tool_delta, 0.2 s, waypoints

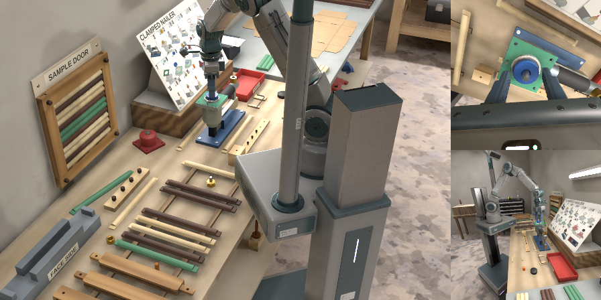R -53 975 1671, 0 100 0, -9 0 100, 50. Base. Camera 1179, 0 59 81, 100 1 0

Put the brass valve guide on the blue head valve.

R517475476500500502497 B500500500
